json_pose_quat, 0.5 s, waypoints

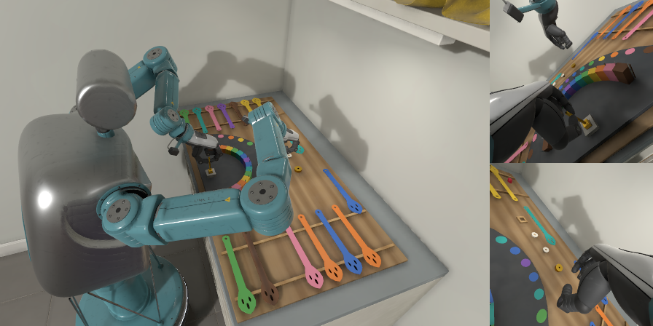R 629 -173 123, 0 0 -100, 100 0 0, 17, tips 17 25 106, 17 69 107, 6 44 74. L 431 -21 79, 7 0 -100, -97 24 -7, 0, tips 18 -36 106, 20 -53 108, 6 -44 66. Base. Camera 136 -681 719, 41 62 -67, 84 -55 1
{"right": {"position": [0.629, -0.173, 0.123], "rotation": [0.000, 0.707, 0.707, 0.000], "gripper": 0.017, "thumb": [0.017, 0.025, 0.106], "index": [0.017, 0.069, 0.107], "middle": [0.006, 0.044, 0.074]}, "left": {"position": [0.431, -0.021, 0.079], "rotation": [0.028, -0.617, 0.786, -0.022], "gripper": 0.000, "thumb": [0.018, -0.036, 0.106], "index": [0.020, -0.053, 0.108], "middle": [0.006, -0.044, 0.066]}, "base": [0.000, 0.000, 0.000]}

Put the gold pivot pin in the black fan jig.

{"right": {"thumb": [0.017, 0.024, 0.106], "index": [0.017, 0.068, 0.107]}, "left": {"position": [0.431, -0.021, 0.075], "thumb": [0.018, -0.038, 0.105], "index": [0.020, -0.050, 0.106], "middle": [0.006, -0.044, 0.067]}}
